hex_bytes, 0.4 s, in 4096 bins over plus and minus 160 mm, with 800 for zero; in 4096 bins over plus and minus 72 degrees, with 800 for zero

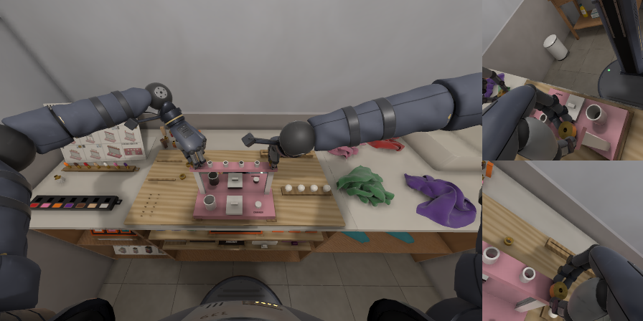R 109 413 362, 0 100 0, 7 0 100, 17, tips 15 31 124, 23 63 125, 6 62 125, -10 43 56, -22 42 51. L -161 412 362, 0 100 0, -78 0 62, 17, tips 16 -30 124, 24 -63 125, 6 -62 125, -10 -42 56, -22 -42 51. Base. Head 0 48. Camera 1455, 0 74 67, 100 0 0

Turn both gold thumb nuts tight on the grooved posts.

7F780A7F97FD809C8BF878008008008008008008008008008008008008008008007FF8017F88037FAC86FA9800800800800800800800800800800800800800800800800800800800800
